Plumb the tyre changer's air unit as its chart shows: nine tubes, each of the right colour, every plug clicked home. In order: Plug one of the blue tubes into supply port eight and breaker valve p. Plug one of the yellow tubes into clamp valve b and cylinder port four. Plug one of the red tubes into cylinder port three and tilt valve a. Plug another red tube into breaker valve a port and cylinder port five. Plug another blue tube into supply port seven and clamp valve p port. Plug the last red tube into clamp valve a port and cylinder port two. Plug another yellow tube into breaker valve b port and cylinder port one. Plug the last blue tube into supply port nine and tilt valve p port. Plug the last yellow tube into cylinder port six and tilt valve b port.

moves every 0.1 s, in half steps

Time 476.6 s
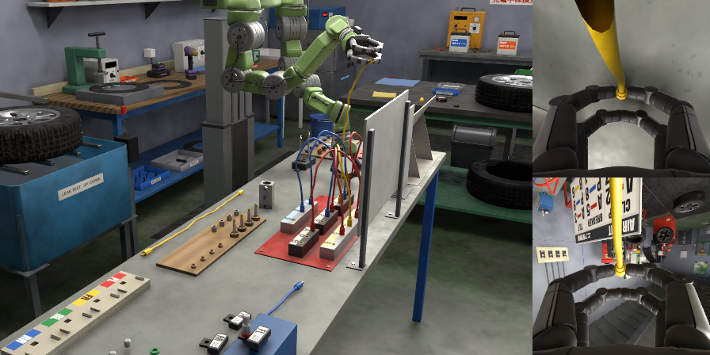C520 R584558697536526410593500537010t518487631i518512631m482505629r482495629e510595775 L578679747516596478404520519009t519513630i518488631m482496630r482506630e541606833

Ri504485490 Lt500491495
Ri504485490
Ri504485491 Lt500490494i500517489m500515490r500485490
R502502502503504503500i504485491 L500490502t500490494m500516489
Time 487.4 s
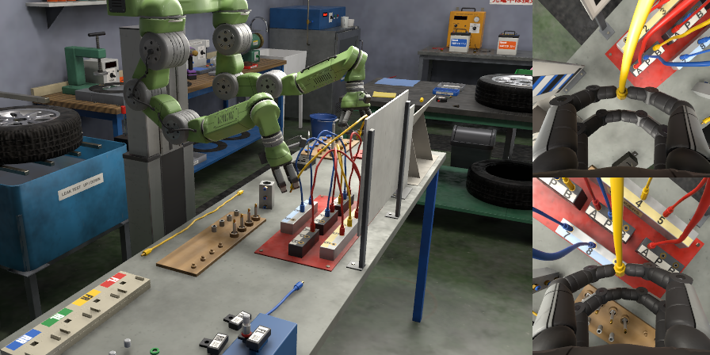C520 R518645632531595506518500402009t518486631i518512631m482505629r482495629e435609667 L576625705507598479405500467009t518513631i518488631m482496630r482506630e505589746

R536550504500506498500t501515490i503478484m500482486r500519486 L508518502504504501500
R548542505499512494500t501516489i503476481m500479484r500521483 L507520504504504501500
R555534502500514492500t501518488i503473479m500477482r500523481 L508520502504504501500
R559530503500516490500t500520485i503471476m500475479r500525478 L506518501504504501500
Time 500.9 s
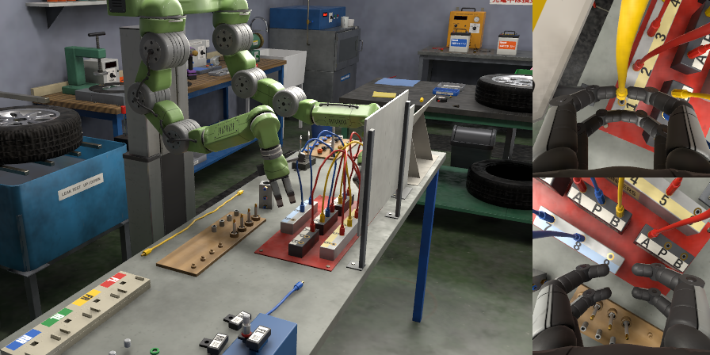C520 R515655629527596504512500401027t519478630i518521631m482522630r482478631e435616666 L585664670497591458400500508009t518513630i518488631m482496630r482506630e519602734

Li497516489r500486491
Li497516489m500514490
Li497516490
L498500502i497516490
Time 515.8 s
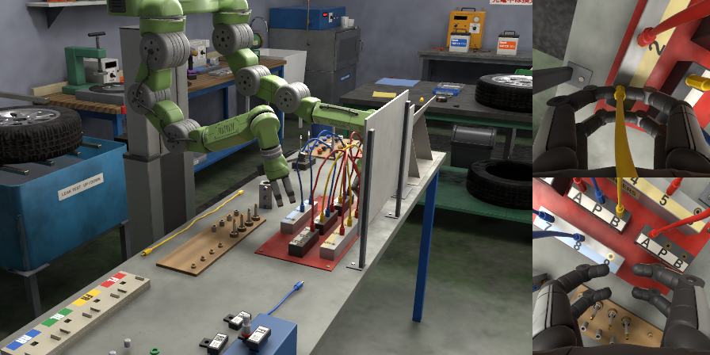C520 R515655629527596504512500401027t519478630i518521631m482522630r482478631e435616666 L585671675499599489400500507009t519511630i518486631m482495630r482505629e522596725

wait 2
Lt500486490i500524484m500521484r500479484
L495502503t500495497i500509496m500508496r500492496
L493506503t500501500i500500501m500499500r500501500
Lt500502500i500499500m500498500r500502500
Lt500503500i500498500m500497499r500503499
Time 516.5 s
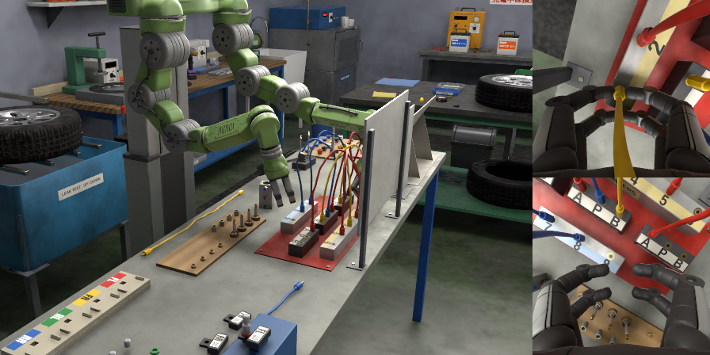C520 R515655629527596503512500401027t519478630i518521631m482522630r482478631e435616667 L584672675500599489400500507012t519512629i518484631m482494630r482507630e521597726

Lt500503500i500499499m500497499r500503499
Lt500505500i500496499m500493500r500507500
L497500503t500509501i500490499m500486501r500513501
Lt500507501i500490499r500512501
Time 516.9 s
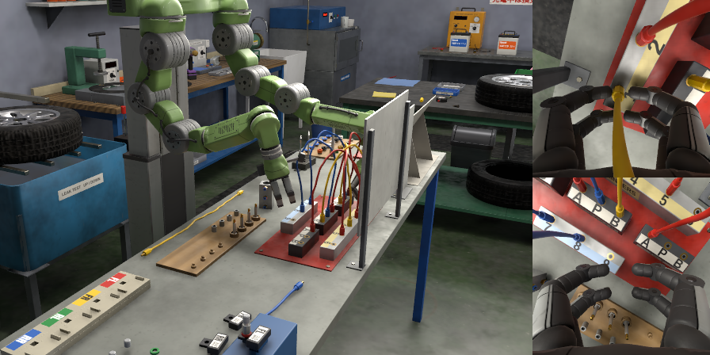C520 R515655629527596504512500401027t519478630i518521631m482522630r482478631e435616667 L584672676499599489400500507022t519517630i518479630m482487630r482513629e521597726

Li500495500r500511502
Li500501500
Li500504500m500499500r500502500
L498498502i500504500r500499500
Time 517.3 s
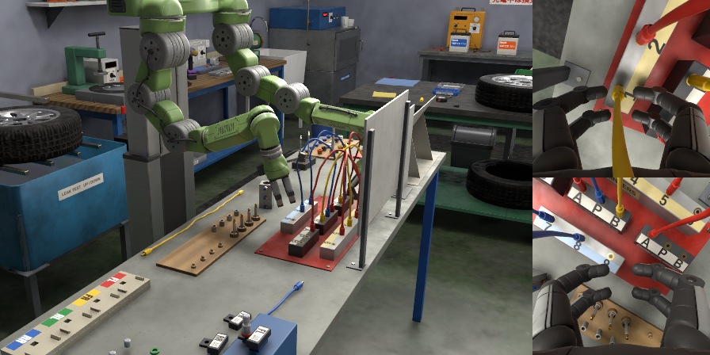C520 R515655629527596504512500401027t519478630i518521631m482522630r482478631e435616666 L584672676499599489400500507030t519522630i518476630m482478631r482523631e521597726

hold
L498496502
L499486504
L499476506500498500500
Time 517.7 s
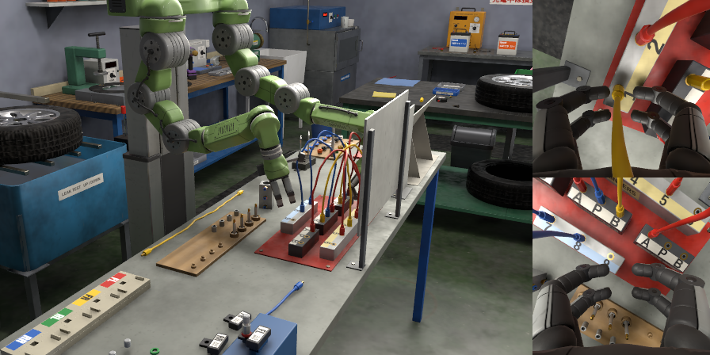C520 R515655629527596504512500401027t519478630i518521631m482522630r482478631e435616667 L584672676499599489400500507028t519522630i518478630m482478631r482522631e521597726

L504464511498496502500
L509458516494492501500
L517460526492492500500
L521468535489492502500
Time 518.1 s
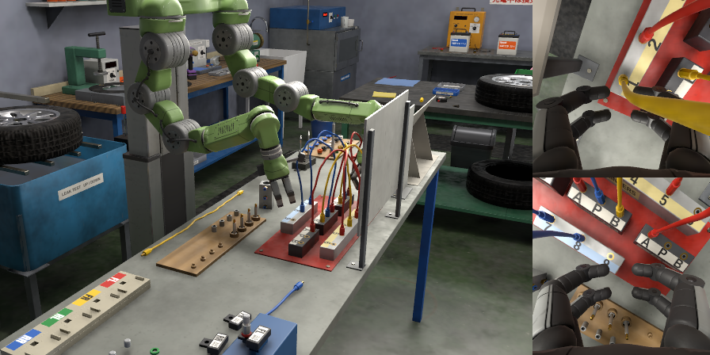C520 R515655629527596504512500401027t519478630i518521631m482522630r482478631e435616666 L586664679500599485400500502028t519522630i518478630m482478631r482522631e521596729

L522470540491492502500
L519470541494494501500
L516464538494494499500
L508462537496494499500
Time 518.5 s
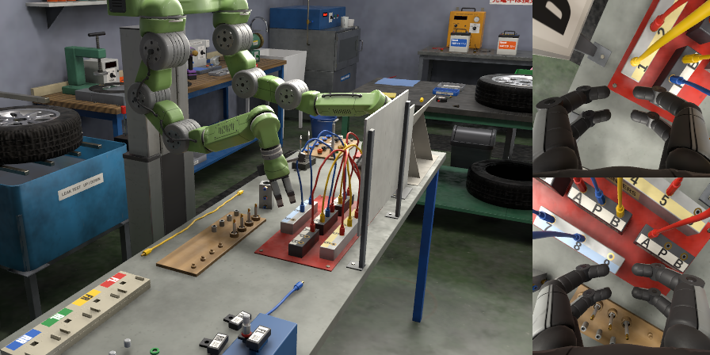C520 R515655629527596504512500401027t519478630i518521631m482522630r482478631e435616666 L590658686500598480400500498028t519522630i518478630m482478631r482521631e521595735

L503458533498494500500
L497456530500494502500
L495456530500492502500
L492456529500492500500
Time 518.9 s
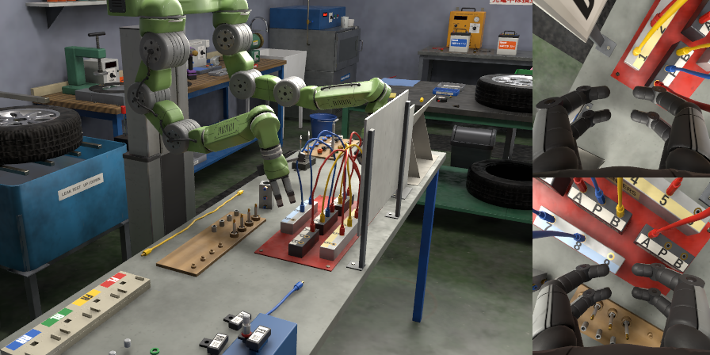C520 R515655629527596504512500401027t519478630i518521631m482522630r482478631e435616666 L591648694502598478400500492028t519522630i518478630m482478631r482521631e520594739

L490454526500492500500
L490458525500492502500
L493472515
hold
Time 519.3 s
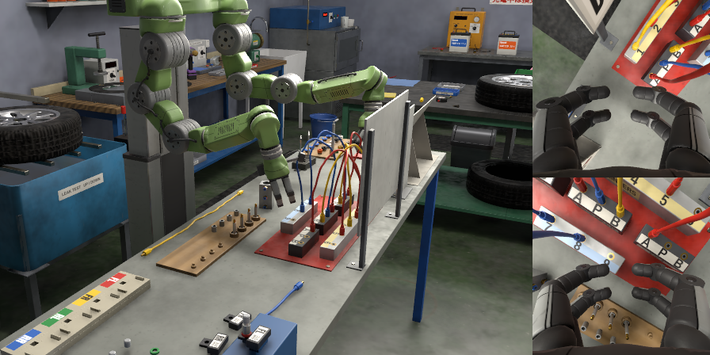C520 R515655630527596504512500401027t519478630i518521631m482522630r482478631e435616666 L590640698503597478401500487028t519522630i518478630m482478631r482521631e517591741

hold
hold
hold
hold
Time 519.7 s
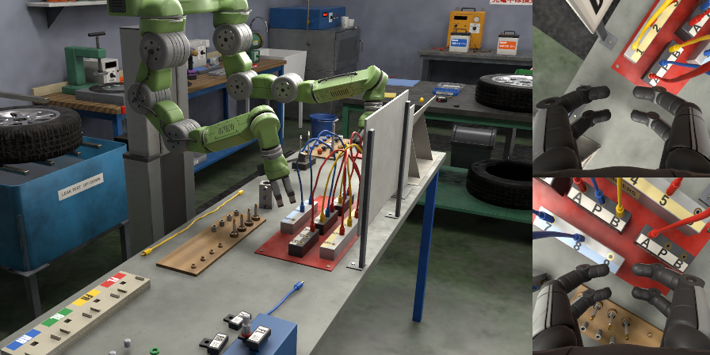C520 R515655629527596504512500401027t519478630i518521631m482522630r482478631e435616666 L590640698502598478401499487028t519522630i518478630m482478631r482521631e517591741

L498498500
hold
hold
hold
R497492497 L490498510504506499500
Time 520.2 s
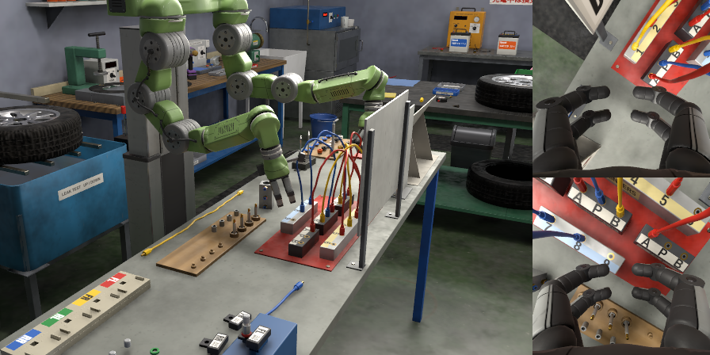C520 R515655629527596503512500401027t519478630i518521631m482522630r482478631e435616666 L590640698502598478401499487028t519522630i518478630m482478631r482521631e518591741

R495486495 L479498522510514500500
R492478490 L468498532514522501500
R490472488 L460498540518528500500e483510502
R490468488500500502500 L457498544523530499500
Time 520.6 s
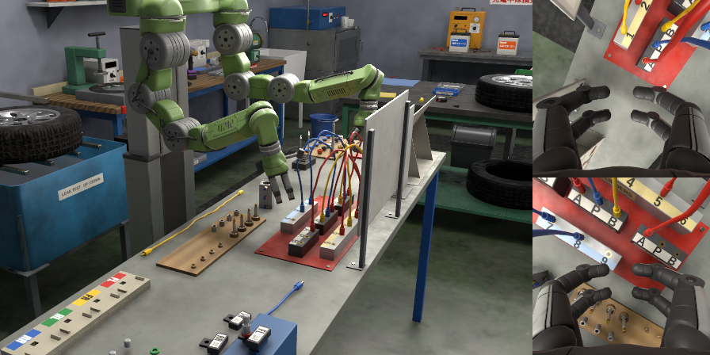C520 R514651627527596504512500401027t519478630i518521631m482522630r482478631e435614666 L584640704500599487400500502028t519522630i518478630m482478631r482521631e514592742

R491468486 L459498544523532499500
R493468486499498504500 L460498542523532499500
R495470487499496506500 L458500542523530497500
R496472489499494506500 L459500538522530495500
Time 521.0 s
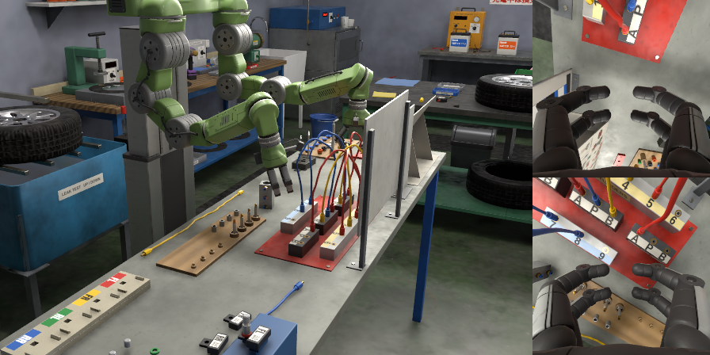C520 R513644624524597503513500401027t519478630i518521631m482522630r482478631e438610664 L576640714501600503403501524028t519522630i518478630m482478631r482521631e506595744

R496478491498494508500 L459500536522532495500
R497484493498494510500 L458502532522530493500
R501488496498494510500 L459502528523530491500
R502494500498494510500 L460502524521530490500
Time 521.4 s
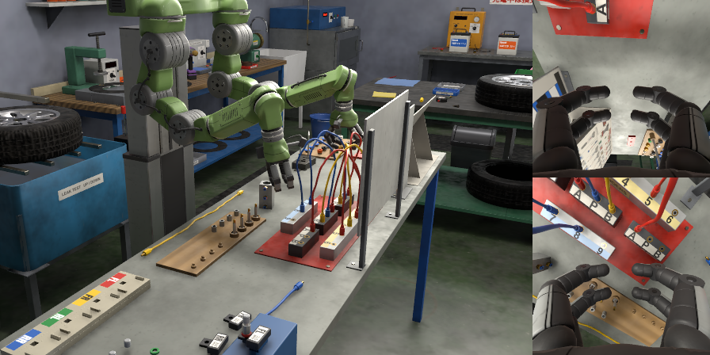C520 R512641623518598503518500402027t519478630i518521631m482522630r482478631e441607661 L567640721510598517411501546028t519522630i518478630m482478631r482521631e496600746

R503498503498494510500 L459504519521530490500
R503502503498492510500 L460504516521530488500
R503502503498492510500 L460504514520530486500
R503504503498492510500 L461504512518528485500
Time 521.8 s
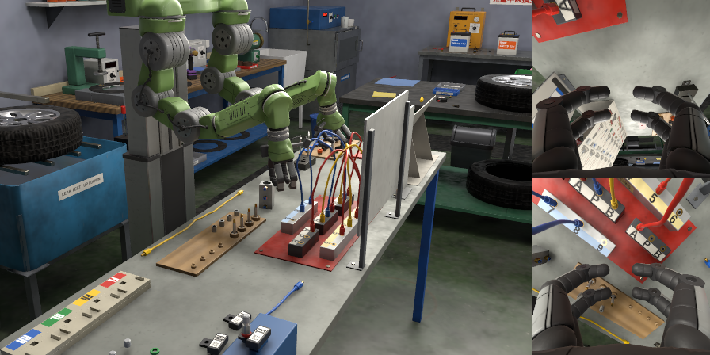C520 R513641623510599503523500403027t519478630i518521631m482522630r482478631e445604660 L560641724524593527424501565028t519522630i518478630m482478631r482521631e485607750

R503506503498492508500 L459506509518528485500
R503510503499490506500 L459506507518528484500
R502512502500490502500 L460506505516528483500
R500514502500490498500 L458508503514528483500
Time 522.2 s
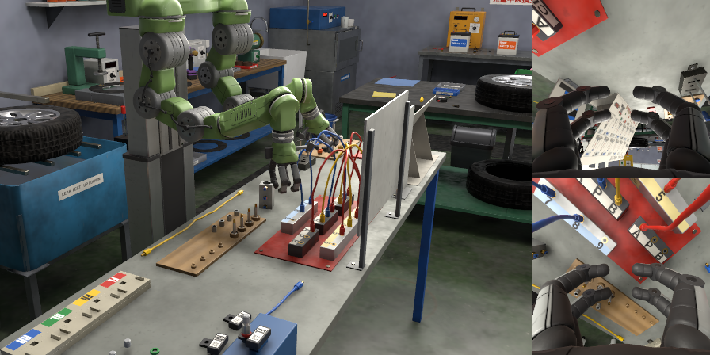C520 R514644623505600502530501405027t519478630i518521631m482522630r482478631e447604659 L552642726541585532439500579028t519522630i518478630m482478631r482521631e473614757

R500516500501490494500 L458508503513530480500
R500516498502492492500 L459508501513530480500
R498514498502492492500 L459508499511528480500
R497512497502494490500 L460508497509528477500
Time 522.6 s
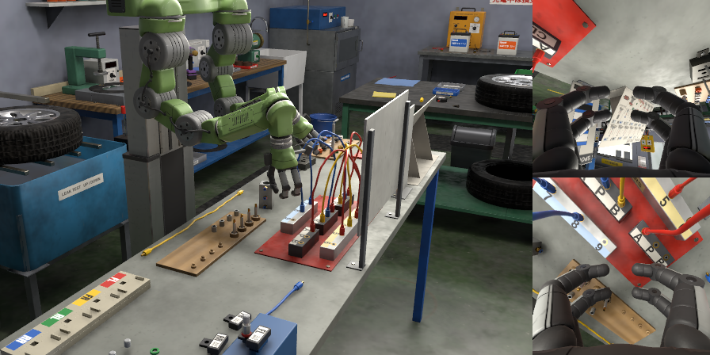C520 R514647623510599504536500407027t519478630i518521631m482522630r482478631e446608659 L544643725560575528458500591028t519522630i518478630m482478631r482521631e463617768

R497512497503494488500 L460508497509528477500
R497512497505494489500 L457508499509528477500
R497510497504496491500 L459508499507528477500
R496508499504498493500 L467506499504524482500
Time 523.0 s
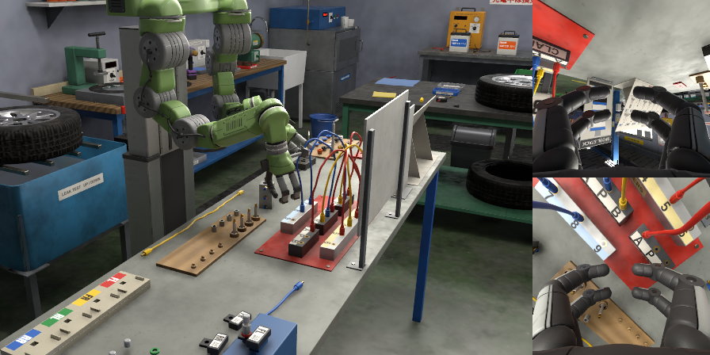C520 R514650622517598507540500408027t519478630i518521631m482522630r482478631e443611660 L535644724576562518477500597028t519522630i518478630m482478631r482521631e459617784

R498504500501498494500 L476504499501516486500
R498502500501498496500 L486502499500508492500
hold
hold
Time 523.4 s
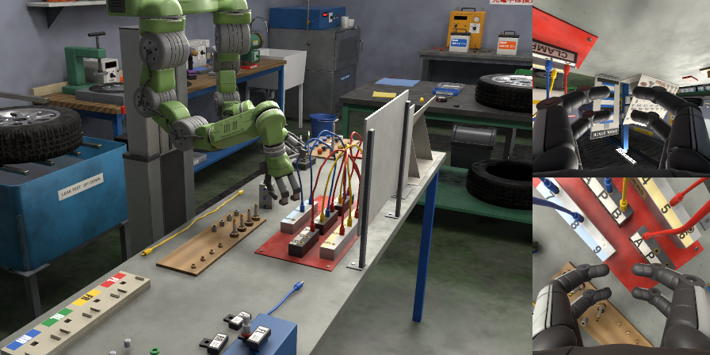C520 R514650622520598509541500409027t519478630i518521631m482522630r482478631e442612660 L533645724581557512485500599028t519522630i518478630m482478631r482521631e460616790

hold
B500497500
B501492500
B502486500
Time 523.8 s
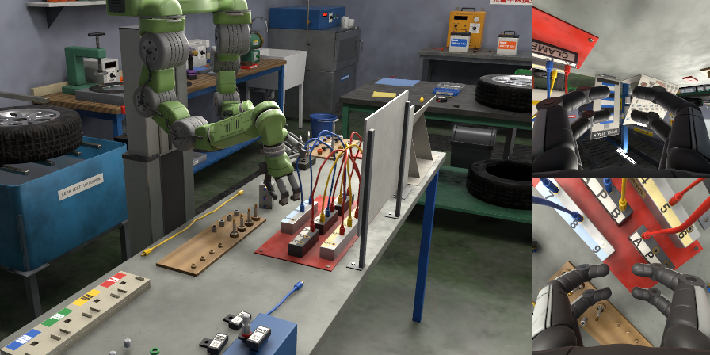C520 R514650621519598508541500409027t519478630i518521631m482522630r482478631e442612659 L532645723581557512485500599028t519522630i518478630m482478631r482521631e460616788

B503480500
B504473499
B505468499
B505463500
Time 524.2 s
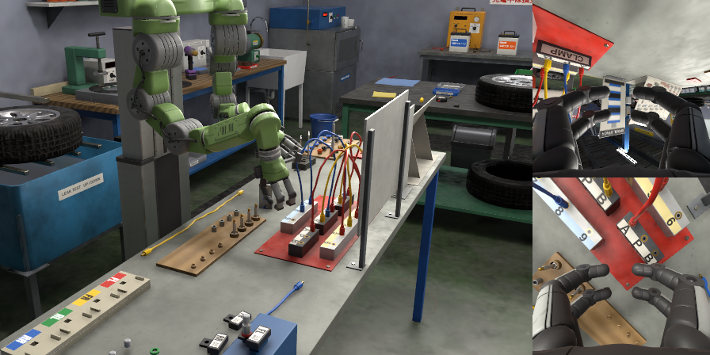C520 R510650610520598508541500409027t519478630i518521631m482522630r482478631e438612648 L529645712581557512485500599028t519522630i518478630m482478631r482521631e456616778

B505458500
B506453499
B507449499
B508446499
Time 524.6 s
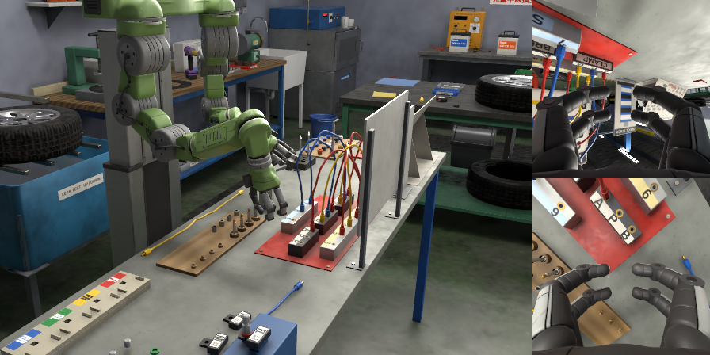C520 R503650592520598508540500409027t519478630i518521631m482522630r482478631e431612630 L522645694581557512485500599028t519522630i518478630m482478631r482521631e450616760

B508442499
B509439499
B509436499
B509434499
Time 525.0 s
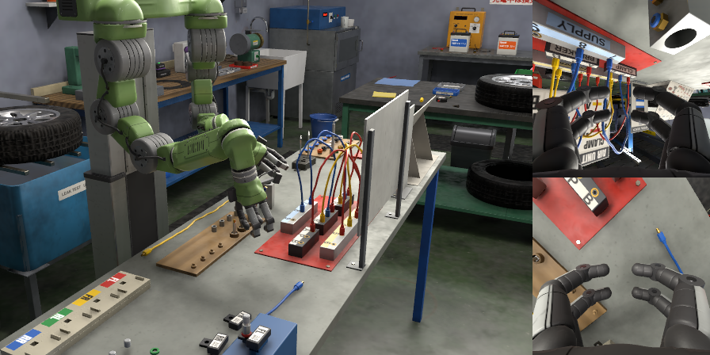C520 R496650570520598508540500408027t519478630i518521631m482522630r482478631e423612605 L515645672581557512485500599028t519522630i518478630m482478631r482521631e441616735

B509433499
B510432499
B510432499
B509432499
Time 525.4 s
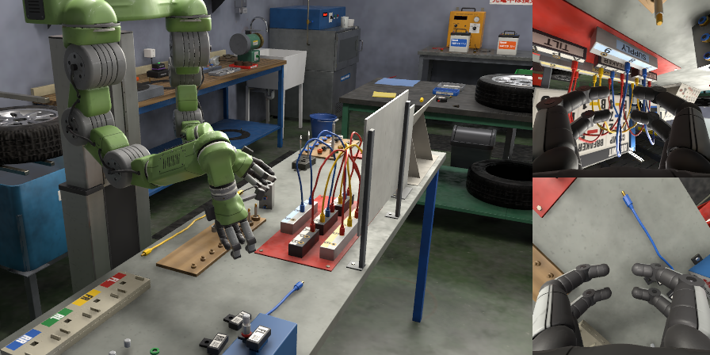C520 R484650539520598508540500408027t519478630i518521631m482522630r482478631e413612577 L504645641581557512486500599028t519522630i518478630m482478631r482521631e432616707

B509433499
B509433499
B509435500
B509438500
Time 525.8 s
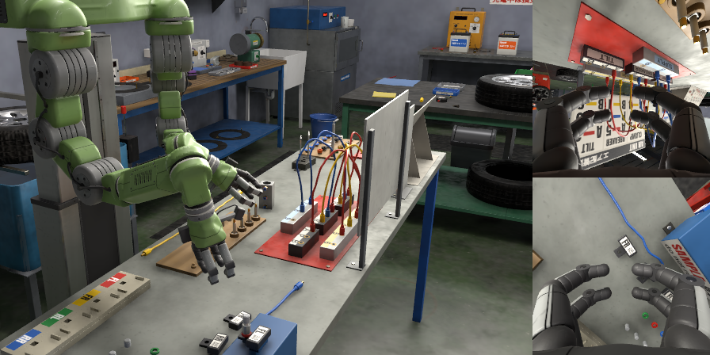C520 R475650515520598508540500408027t519478630i518521631m482522630r482478631e403612550 L495645617581557511486500599028t519522630i518478630m482478631r482521631e422616680

B509441499
B508444499
B507447499
Le498514502 B506452499
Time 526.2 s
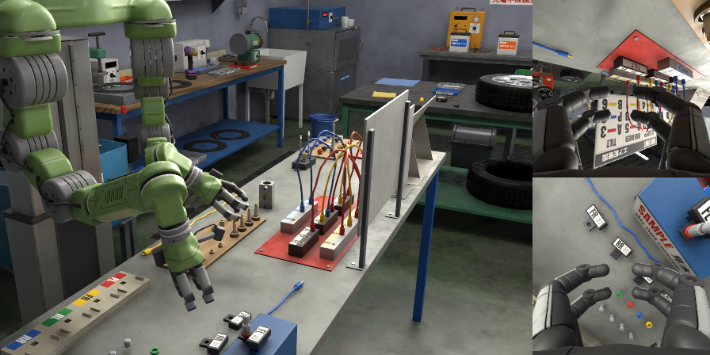C520 R466651488520598509539500408027t519478630i518521631m482522630r482478631e394612527 L486645590581557511486500599028t519522630i518478630m482478631r482521631e414616657

B506456499
B506461500
B505466500
B504472500
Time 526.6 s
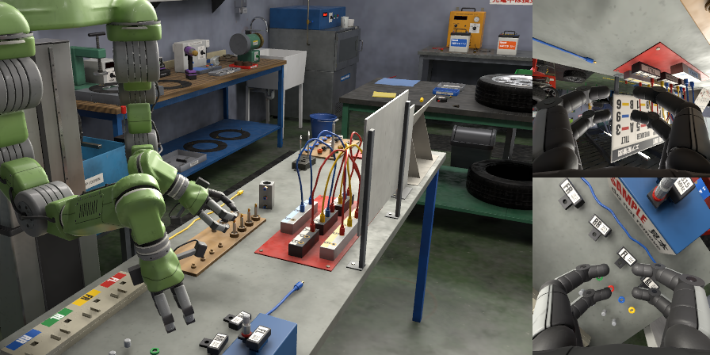C520 R460650473520598509539500408027t519478630i518521631m482522630r482478631e388612511 L480645575581557511486500599028t519522630i518478630m482478631r482521631e408617641

B503477499
B502483499
B501489500
B501495500
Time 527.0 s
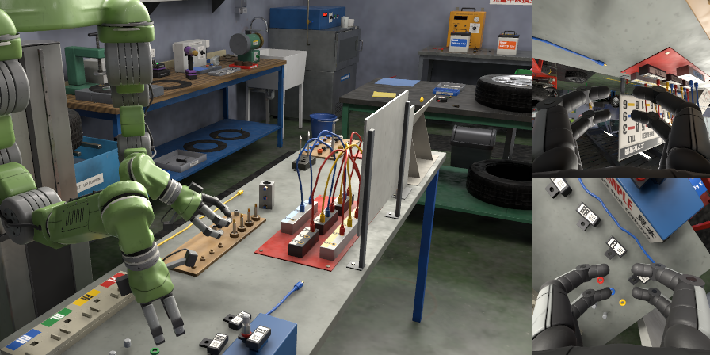C520 R457651464520598509539500408027t519478630i518521631m482522630r482478631e385612504 L477645566581557511487500599028t519522630i518478630m482478631r482521631e405617633

hold
hold
hold
hold
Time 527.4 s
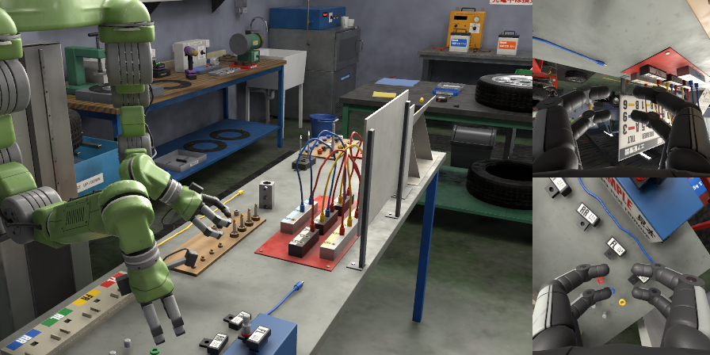C520 R457650464520598508539500408027t519478630i518521631m482522630r482478631e385612503 L477645566581557511487500599028t519522630i518478630m482478631r482521631e405617633

hold
L511504496500494500500
L528510494500484500500
L545518490500476502500
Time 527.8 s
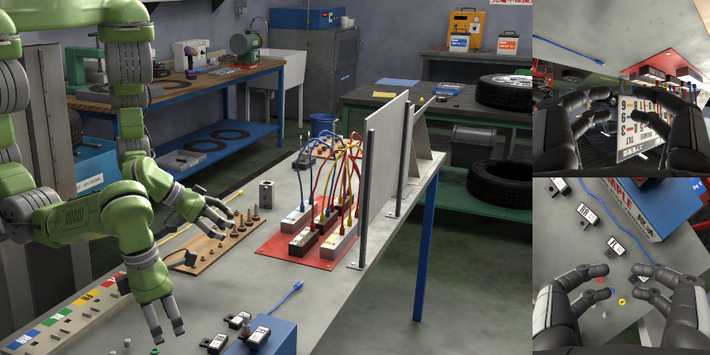C520 R457650464520598508539500408027t519478630i518521631m482522630r482478631e385612503 L480646566581557515481500598028t519522630i518478630m482478631r482521631e405619629

L556524486500470502500
L563524485500468502500
L563524485498466502500
L563526485498466502500
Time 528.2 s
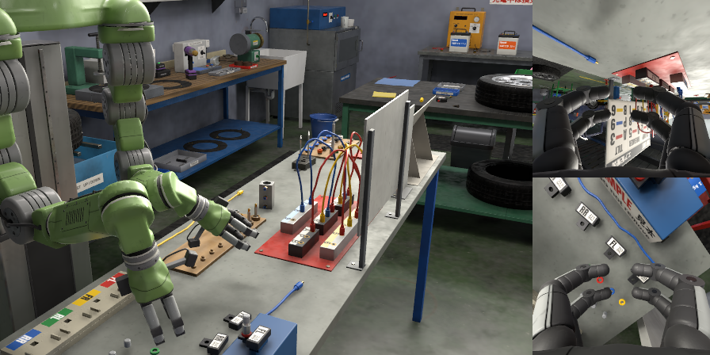C520 R457650464520598508539500408027t519478630i518521631m482522630r482478631e385612503 L491651563575558531462500593028t519522630i518478630m482478631r482521631e410623610

L563526485500466502500
L561526485500468502500
L561526485498468502500
L563524485498468502500
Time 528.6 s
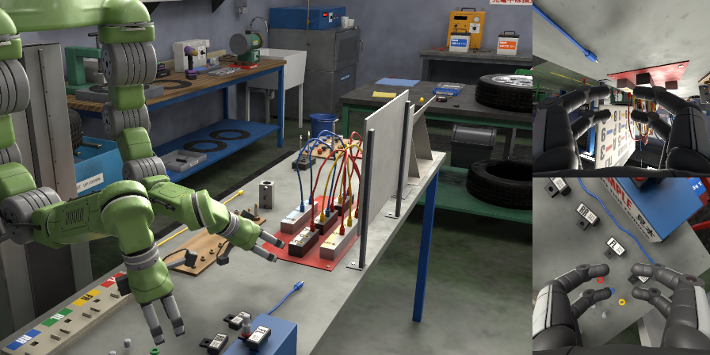C520 R457650464520598508539500408027t519478630i518521631m482522630r482478631e385612504 L506658560563559550438500578028t519522630i518478630m482478631r482521631e422623592

L563524485498466502500
L561526485496466501500
L558524486496468501500
L548518488498476502500
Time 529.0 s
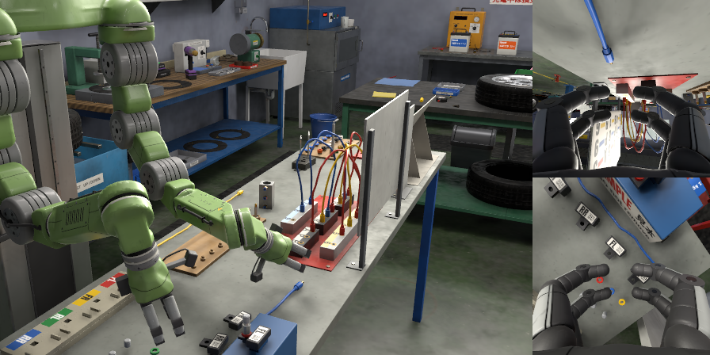C520 R457650464520598508539500408027t519478630i518521631m482522630r482478631e385612504 L519663557548560564420500560028t519522630i518478630m482478631r482521631e439617575

L535512491498484502500
L517506498498492502500
hold
L497500503498500500500
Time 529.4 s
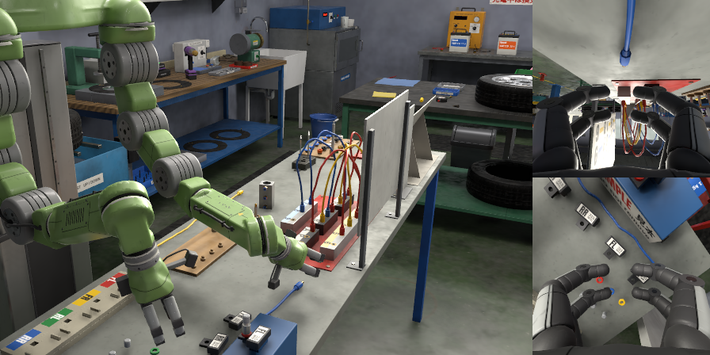C520 R457651464520598508539500408027t519478630i518521631m482522630r482478631e385612504 L524665556542561567415499553028t519522630i518478630m482478631r482521631e446613570

L498498502
hold
L498502502
L497524503500502500500
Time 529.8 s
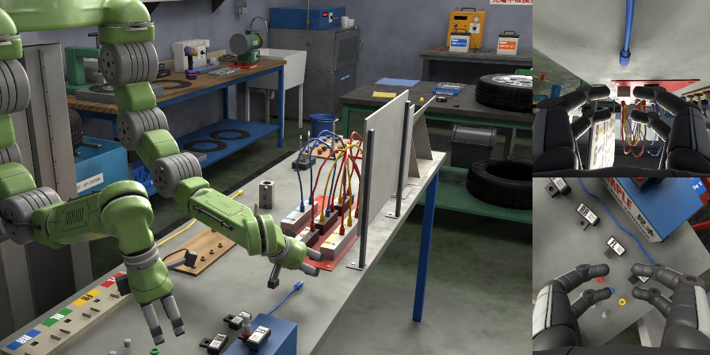C520 R457650464520598508539500408027t519478630i518521631m482522630r482478631e385612504 L524665556542561567415500553028t519522630i518478630m482478631r482521631e446613570

L495546505500504500500
L495552503
L498546502498504500500
L498532502
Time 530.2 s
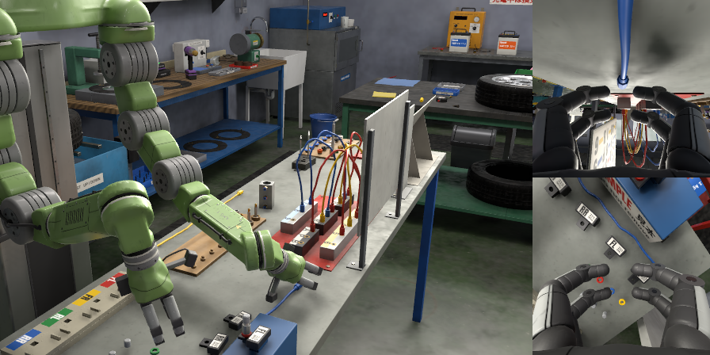C520 R457650464520598508539500408027t519478630i518521631m482522630r482478631e385612504 L524674556543561566416500555028t519522630i518478630m482478631r482521631e446615569

L498516502
hold
hold
hold
Lt499500501
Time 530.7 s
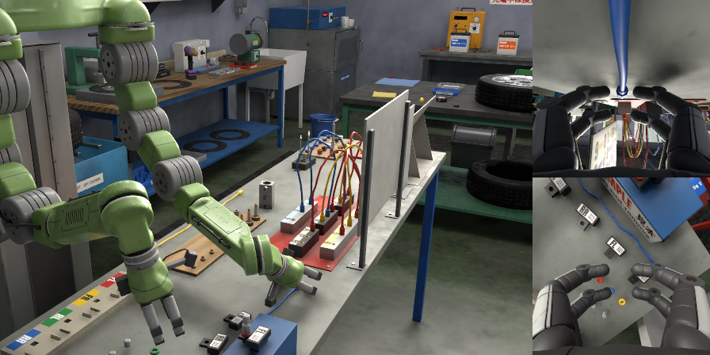C520 R457650464520598508539500408027t519478630i518521631m482522630r482478631e385612504 L524678556544562565417500556027t519521630i518478630m482478631r482521631e446615569

hold
Lt500495500i500504500m500505500r500495500
hold
Li500504501m500505500r500495500
Lt500497500i500504500m500505500r500495500
